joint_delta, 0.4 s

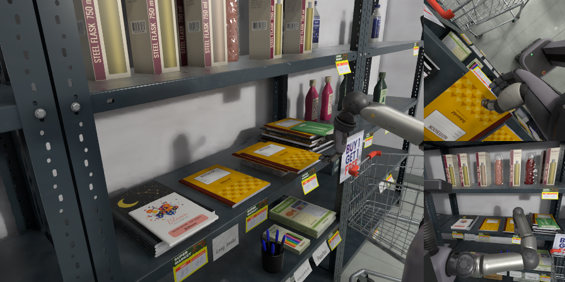R joints 133 85 72 99 92 93 15, 476 -408 87, 85 -2 -53, -53 1 -85, 27, tips 13 20 104, 18 59 105, 3 59 105, -11 60 102. Torso joints 594. Base. Camera 57 502 459, 68 -65 -32, -70 -71 -5

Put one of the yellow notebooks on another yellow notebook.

R485513485513490472500499t500501500i500499500m500500500r500500501 B500500500
